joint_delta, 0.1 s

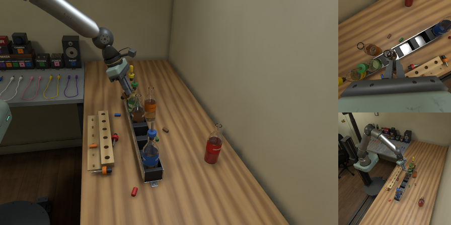R joints -20 26 -17 102 -7 31 36, 628 28 201, 39 -14 -91, -41 -91 -3, 8. Torso joints 511. Base. Camera 516 -839 655, 27 80 -53, 96 -27 9

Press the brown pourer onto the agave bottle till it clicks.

R516460519548460390414492 B500500500
